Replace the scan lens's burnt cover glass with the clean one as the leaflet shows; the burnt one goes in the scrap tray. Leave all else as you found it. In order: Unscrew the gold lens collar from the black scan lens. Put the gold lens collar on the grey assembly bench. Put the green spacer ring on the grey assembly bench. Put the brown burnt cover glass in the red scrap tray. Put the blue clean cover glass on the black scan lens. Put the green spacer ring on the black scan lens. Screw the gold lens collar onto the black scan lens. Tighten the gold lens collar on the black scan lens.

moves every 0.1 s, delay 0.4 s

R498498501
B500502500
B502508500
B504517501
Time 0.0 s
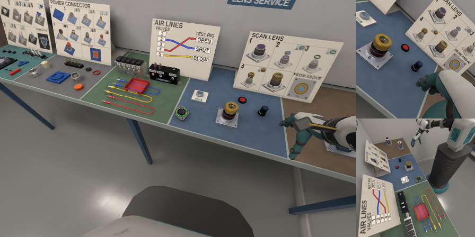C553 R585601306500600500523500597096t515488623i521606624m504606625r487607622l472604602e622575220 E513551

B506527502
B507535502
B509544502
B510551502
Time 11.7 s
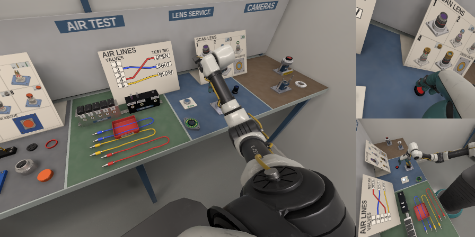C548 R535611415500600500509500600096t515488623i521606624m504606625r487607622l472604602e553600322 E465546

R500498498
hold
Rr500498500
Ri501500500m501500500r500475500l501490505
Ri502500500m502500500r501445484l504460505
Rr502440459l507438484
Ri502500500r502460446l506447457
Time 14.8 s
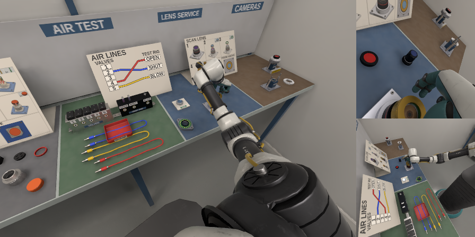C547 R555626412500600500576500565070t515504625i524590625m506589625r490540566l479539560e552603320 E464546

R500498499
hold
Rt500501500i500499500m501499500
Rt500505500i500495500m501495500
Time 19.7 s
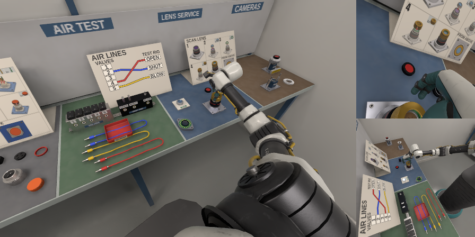C547 R556627416500600500507500600071t526499624i524585626m506586626r490540566l478540559e575596315 E464546

R474498515t505510501
R469498504t510507501
R469499491t513501502
R475500480t513492502
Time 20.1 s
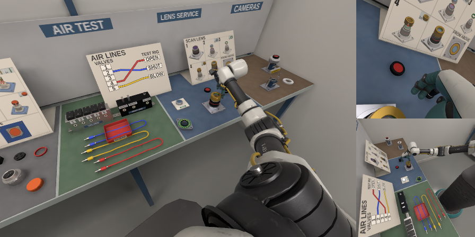C547 R561627425500600500507500600067t506503623i524585626m506586626r490540566l478540559e563594322 E464546

R487501472t511485502
R501501469t506482501
R515501473t499482500
R523500481t495485500
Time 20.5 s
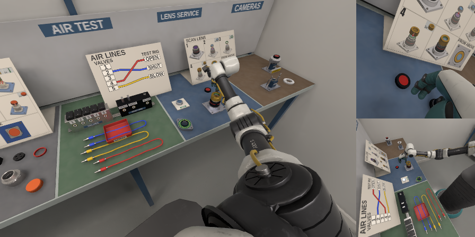C548 R552626426500600500506500600047t513523623i524585626m506586626r490540566l478540559e558597322 E464546

R527500493t494491500
R526498505t493498500
R520498517t491504500
R511498524t490509500
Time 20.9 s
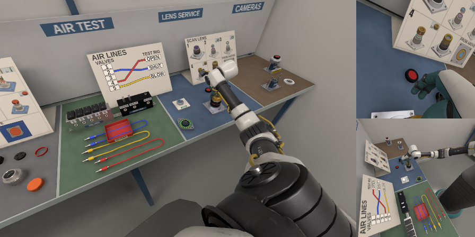C547 R552627418500600501507499600062t527509624i524585626m506586626r490540566l478540559e569598317 E464546

R497498528t493513500
R485498525t500513500
R473498516t505511501
R468498504t510508501
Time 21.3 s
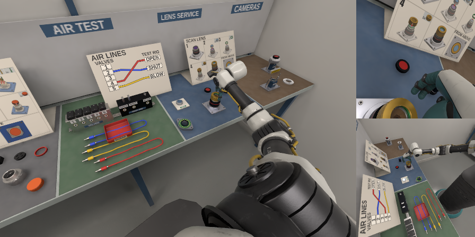C547 R562627420500600500507500600075t514495624i524585626m506586626r490540566l478540559e571594319 E464546

R469499491t513501501
R476500480t513492502
R488501471t510486502
R502501469t505483501
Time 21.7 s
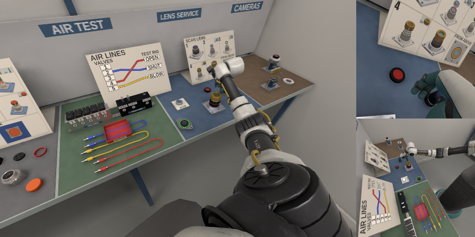C547 R557627427500600500506500600055t504515623i524585626m506586626r490540566l478540559e558594324 E464546

R515501473t499483500
R523501481t495485500
R528500493t494490500
R526499505t493498500
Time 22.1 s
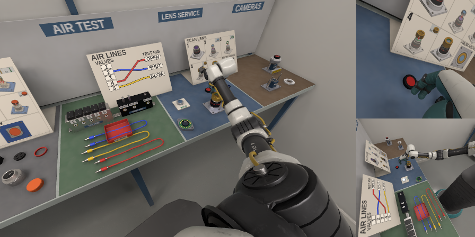C547 R550626422500600501507499600052t523518624i524585626m506586626r490540566l478540559e565598318 E464546

R520498517t491504500
R511498524t490509501
R497498528t492513500
R485498525t499513500
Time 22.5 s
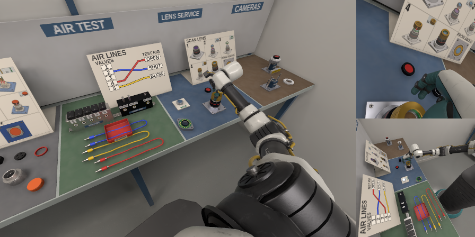C547 R557627417500600500507500600074t525497624i524585626m506586626r490540566l478540559e575594315 E464546

R473498516t504513501
R469498505t510509501
R469499491t512502502
R475500480t513494502
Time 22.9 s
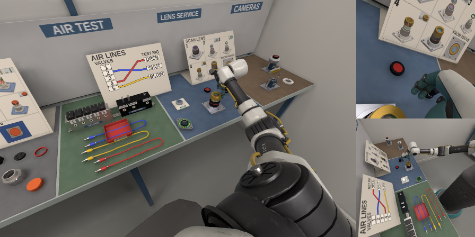C547 R561627425500600500507500600069t506501623i524585626m506586626r490540566l478540559e563594322 E464546

R487501471t511487502
R502501470t505483501
R515501474t499484500
R521500480t494488500
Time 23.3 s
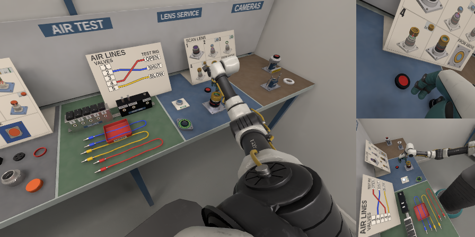C548 R553626427500600500506500600047t509523623i524585626m506586626r490540566l478540559e557595323 E464546

R516500482t493494500
R506500484t492501500
R499499488t494504500
Rt496506500
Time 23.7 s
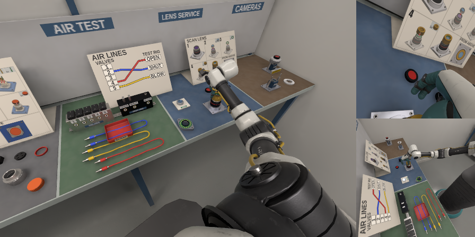C547 R552626418500600500507500600064t526507624i524585626m506586626r490540566l478540559e569598317 E464546

Rt498506500
Rt500504500
hold
hold
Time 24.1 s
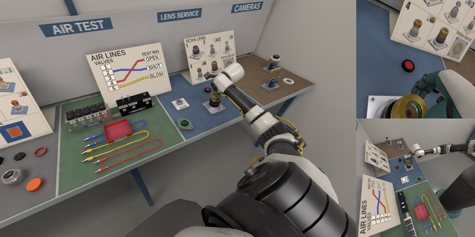C547 R555627412500600500507500600067t516503624i524585626m506586626r490540566l478540559e580593312 E464546

Rt500505500i499495500m500495500
hold
Rt500505500m500495500
Rt500500501i500499500m500495500
Rt500504500i500498500m500498500
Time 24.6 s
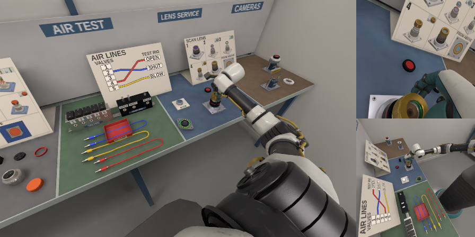C547 R555627412500600500507500600062t515508624i524585626m506585626r490540566l478540559e580593312 E464546

Rt500510500i500495500m500496499r500500498l501500499
Rt501516498i500493499m500494498r500500497l501500497
Rm500493498
R499498499500499500500t501516498i499492499m500492498r500500497
R499497499500494500500t501515498r500500497l501501498
R499495499500489500500l501501498
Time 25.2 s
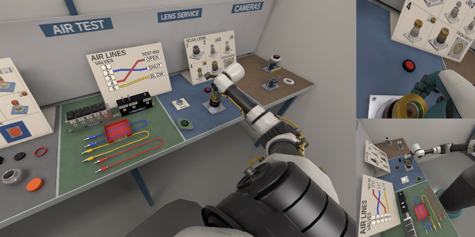C547 R555627412500600500507500600054t515512625i524581626m506581626r490540565l479540559e580593312 E464546

R500494499500485500500r500500497l500500498
R500493499500483500500l500500498
R500492498500482500500r500501497l500500498
R499490498501482500500
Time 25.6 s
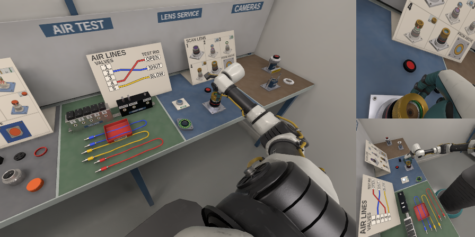C547 R555627412500600500503500600052t515513624i524580625m506581625r490540561l479540555e582591312 E464546

R499485499501482500500r500501498l500501498
R499482499500482501500
R500482499500483501500r500501498
R500485499500486500500
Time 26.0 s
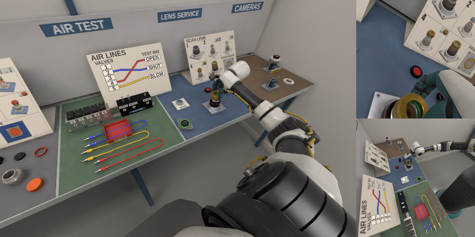C547 R555625412500600500481500598052t515513624i524580625m506581625r490541558l479540553e586585312 E464546

R500490499500492500500
Ri500495499r499501499
R499498498
hold
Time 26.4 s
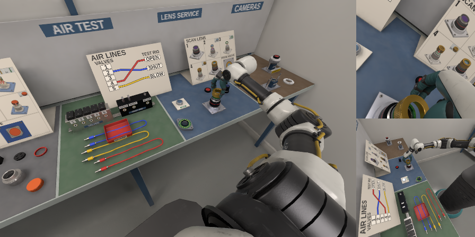C547 R555620412500600500461500592052t515513624i524579625m506581625r490541557l478541551e587580313 E464546

hold
hold
R486498506500504500500
R471498514500508500500
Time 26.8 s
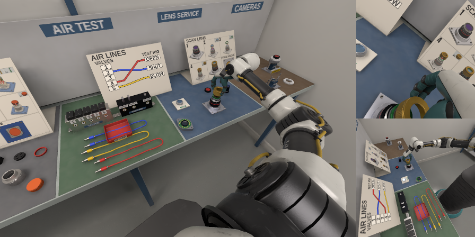C547 R555618412500600500454500589050t516514624i524577625m506581625r490542556l478541551e587579314 E464546

R453499523500512500500
R446500527500513499500
R444507527500514499500
R449517524501515499500
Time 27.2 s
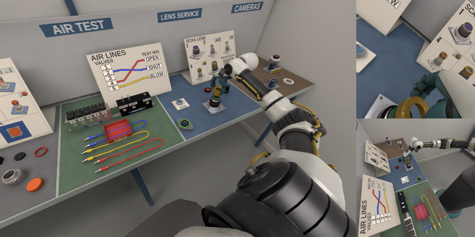C547 R550618415499600500458500591050t516514624i524577625m506581625r490542556l478541551e579586317 E464546

R463534516501515499500
R479546508501513499500
R493547502500511499500
R499540499501509500500
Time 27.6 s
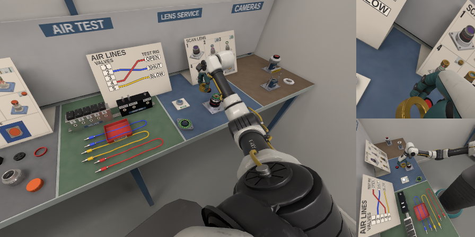C547 R532622425499600499475501597050t516514624i524577625m506581625r490542556l478541551e550596326 E464546

R500526498
R499516498
hold
R499501498t499514498m500491499r500501500
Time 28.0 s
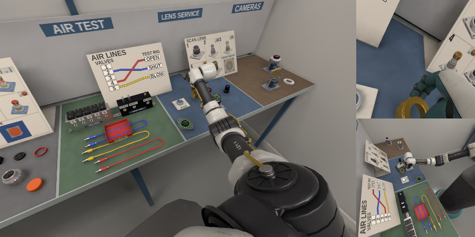C547 R527638427500600499490501600050t516514624i524577625m506581625r490542556l478541551e540601324 E464546

hold
hold
Rt500507499i499498500m500495499
Rt501500500i500499500m500499500r500499500
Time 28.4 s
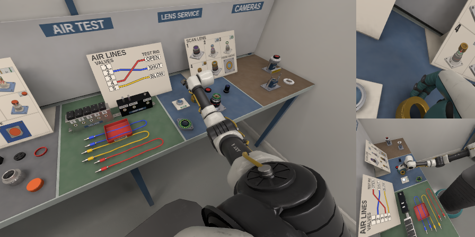C547 R527643427500600500492500600050t516514624i524577625m506581625r490543556l478541551e539602323 E464546

Rt501498500i500502500m500502500
Rt501496500i500504500m500504500
Rt500494500i500508500m500506500r500499502l500499501
Ri500507500r500499504l501497503
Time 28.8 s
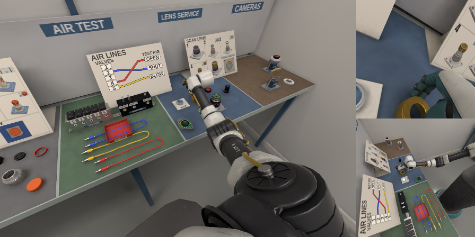C547 R527643427500600500492500600052t515513624i524578625m506582625r490543556l478541551e539602323 E464546

Rt499497500m500501500l501498505
Rr500499507l501499503
R500494498t500501500l500500502
R500486498t500501500l500500502
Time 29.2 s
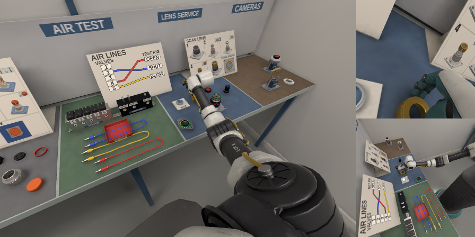C547 R527643427500600500492500600063t516507624i524585625m506587625r490541558l478540552e539602323 E464546

R500474499500499500500r500500502
R500463499500495500500r500500502
R503454497500492500500l501500502
R510449493500489500500
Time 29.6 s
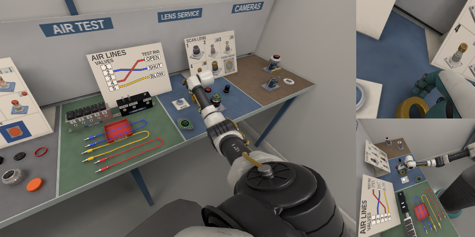C547 R527642427500600500492500600064t515507624i524586625m506586625r490540564l478539556e539602323 E464546

R522455487500488500500
R536468480500487500500l500500501
R546483474499487500500
R550493472499487500500
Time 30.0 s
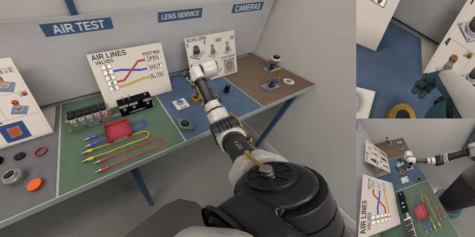C547 R528626427500600500483500599064t515507624i524586625m506586625r490540566l479539558e544598326 E464546

R548500472500487500500
R542506475500487500500
R529511481500490501500
R515514490499494501500
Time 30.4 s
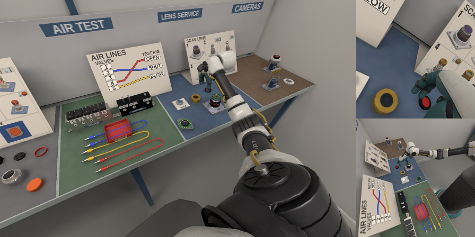C547 R541618420500600500469500595064t515507624i524586625m506586625r490540566l479539559e560595323 E464546

R504515496
R500513499
R500508499
hold
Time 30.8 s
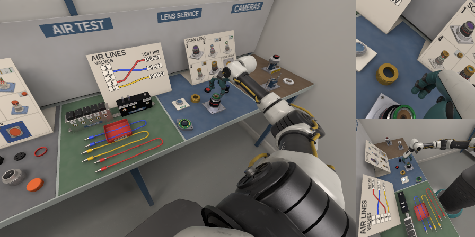C547 R554621413500600501455500589064t515507624i524586625m506586625r490540566l479539559e585583314 E464546

R500500498
hold
hold
R499498499t500505500i500494500m500495500
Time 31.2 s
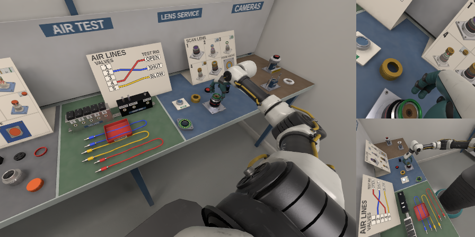C547 R555626412500600500454500589064t515507624i524586625m506586625r490540566l479539559e586583313 E464546

hold
Rt500505500i500494500m500495500
Rt500505500i500495500m500495500
Rt500504500i500495500m500495500
Rt500504500i500495500m500495500
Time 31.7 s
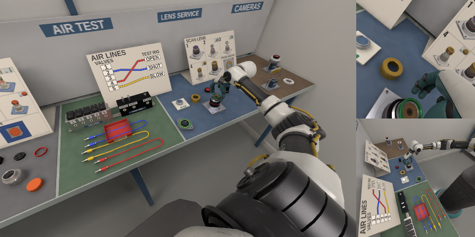C547 R555626412500600500454500589059t515509624i524583625m506584625r490540566l479539559e585584313 E464546

Rt500504500i500496500m500495500
Rt500504500i500496500m500495500
Rt500504500i500496500m500495500
Rt500499500i500501500m500494500
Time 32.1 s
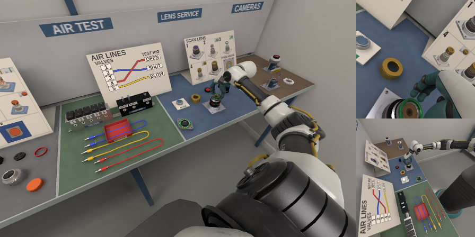C547 R555626412500600500454500589047t515515624i524577625m506578626r490540566l479539559e585584313 E464546

Rt500503499i499500500m500498499r500500499
Rt500508499i499498500m500498499r500500498l500501499
Rt500514498i499495499m500496498r500500497l501500497
Rt500512498r500500497l501501497
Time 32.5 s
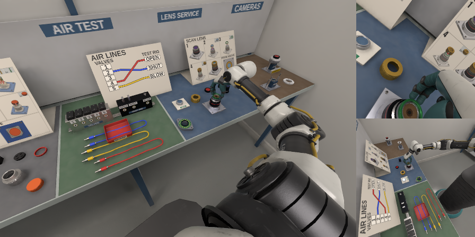C547 R555626412500600500454500589041t515517625i524573625m506573626r490540566l479539559e585584313 E464546

Rt501512498i500494499m500493498r500500497
R499494498r500500497l501501498
R499489498r500500497l500500498
R495482496500497500500r500500497l500500498
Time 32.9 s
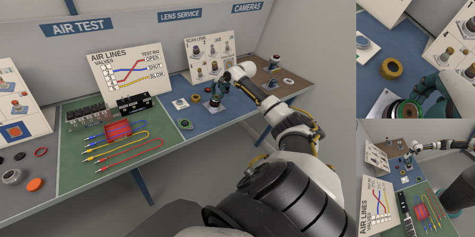C547 R555626412500600500454500589039t515519624i523573625m506573625r490540564l479539557e585584313 E464546

R488478492500493500500
R472481482501488500500r500501497l500501498
R457490473500484500500
R449505468500481500500
